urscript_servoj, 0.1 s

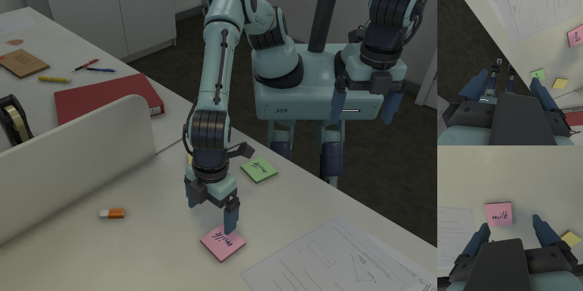R joints 7 40 -8 70 -15 59 35, 472 -323 827, -1 0 -100, -68 -74 0, 94. L joints -36 28 0 84 -22 74 41, 363 -20 1003, 0 0 -100, 0 -100 0, 94. Torso joints 292. Camera 975 -305 1441, -76 0 -65, 0 100 0
servoj([0.1189, 0.7047, -0.1358, 1.2168, -0.2582, 1.0298, 0.6178]) # right
rq_move(0) # right
servoj([-0.6252, 0.4907, -0.0059, 1.4716, -0.3767, 1.2911, 0.7215]) # left
rq_move(0) # left
set_torso([0.292])

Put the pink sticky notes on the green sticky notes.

servoj([0.0834, 0.7987, -0.1580, 1.1427, -0.2361, 1.0105, 0.7551]) # right
